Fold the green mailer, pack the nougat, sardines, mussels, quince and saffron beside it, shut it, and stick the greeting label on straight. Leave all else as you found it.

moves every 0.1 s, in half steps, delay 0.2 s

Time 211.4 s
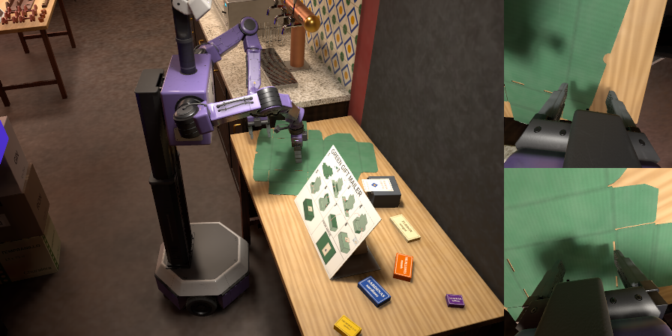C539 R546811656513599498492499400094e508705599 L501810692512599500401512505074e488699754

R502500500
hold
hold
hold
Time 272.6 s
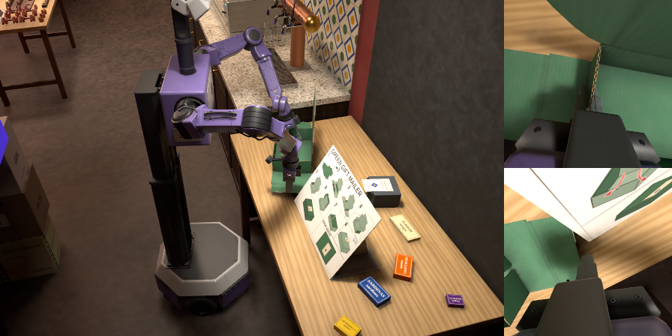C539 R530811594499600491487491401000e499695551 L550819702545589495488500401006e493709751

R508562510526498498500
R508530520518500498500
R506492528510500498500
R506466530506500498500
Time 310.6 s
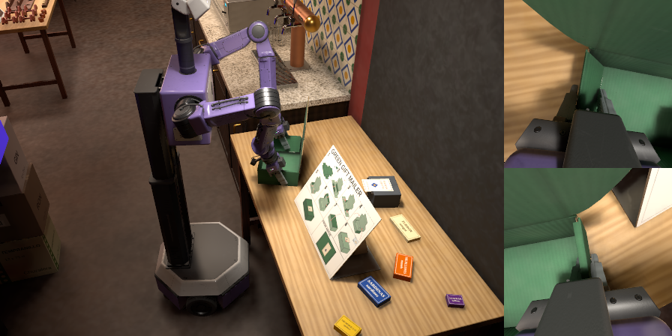C539 R527818617544590494487499401014e507696579 L535813678542591494486500401038e502688718

L508510512500498500490
L508510512502498500490
L506508506502498500491
hold
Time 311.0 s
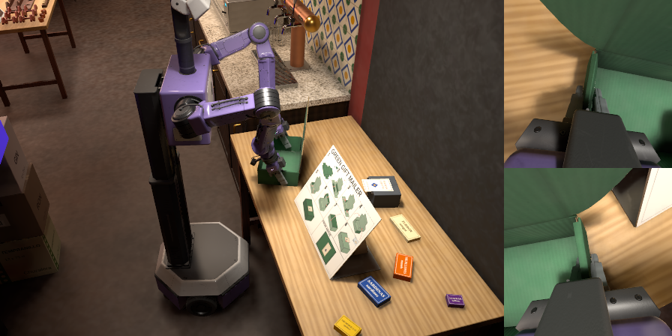C539 R527818617544590494487500401014e507696579 L535814680545589493486499401019e502692724

L506506502502500498494
hold
L506506502502500498495
L506506502502498500504
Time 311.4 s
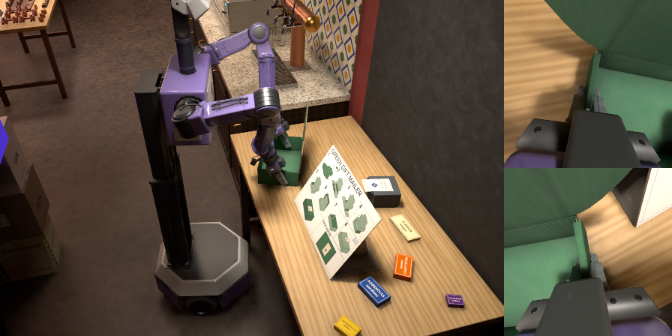C539 R527818617544590494487500401014e507696579 L536815681545589493486499401014e502692724

hold
hold
L506504500
hold
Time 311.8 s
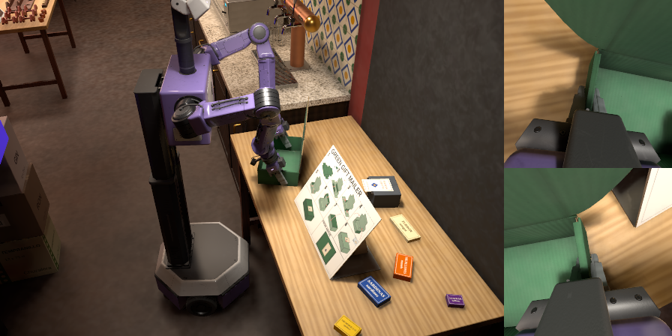C539 R527818617544590494487500401014e507696579 L536815681545589494486500401014e502692724

hold
hold
L506504500500500500508
hold
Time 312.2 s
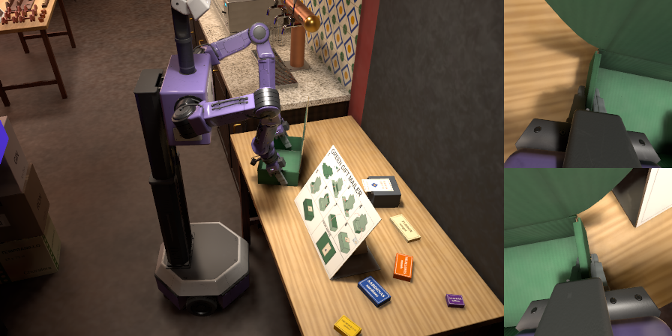C539 R527818617544590494487500401014e507696579 L536815681545589494486500401014e502692724

L506508500
L506514500
L506520500
L506528500
L504532500
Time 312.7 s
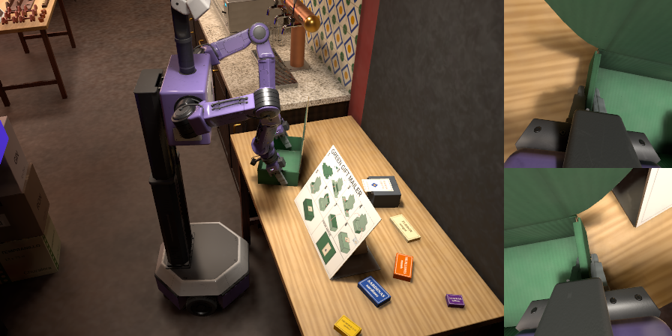C539 R527818617544590494487500401014e507696579 L536815681545589493486500401014e502692724

L504534500
L504530500
L504530500
L504532500
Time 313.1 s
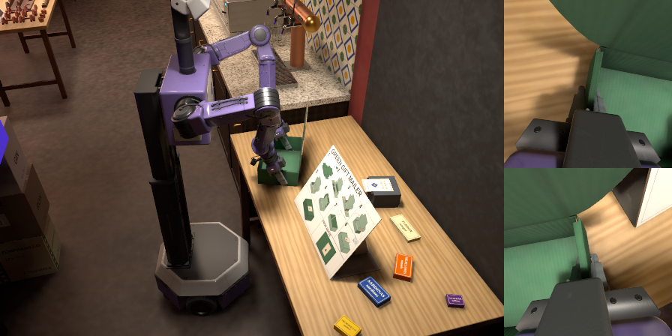C539 R527818617544590494487500401014e507696579 L536817681545589494486500401014e503695724

hold
L506530500
hold
hold
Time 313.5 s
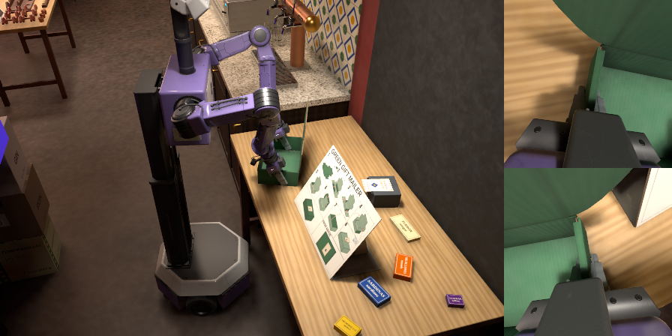C539 R527818617544590494487500401014e507696579 L536818681543590494487500401014e503695723

hold
R504502502 L506520500e504522506
R504498502500500498513 L506514500500502494513e504520504
R504496502 L506512500e502516512
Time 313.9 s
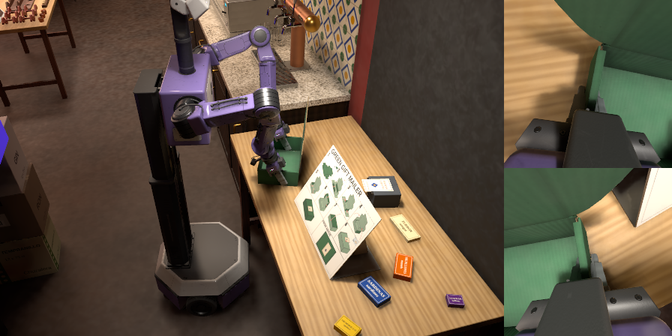C539 R527818617544590494487500401014e507696579 L536819681543590494487500401014e503695723

R504494502 L506510500e502516516
R502492502 L506506500e502514512
R502484500 L506494500e500502508
R502452500 L506456500e486464510
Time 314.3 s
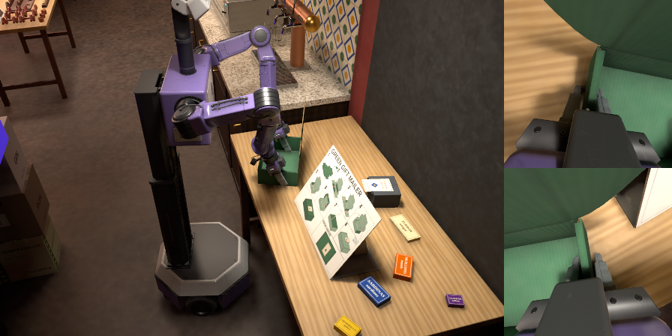C539 R528817617545589494487500401027e507696579 L536819681543590494486500401027e503695723

R502418500 L506414500e468422503
R500392502 L504380500e450388497
R496386496500500500540e448406469 L496370500500500498504e436376485
R494396476500500500540e443416453 L484370502502504504500e419368465
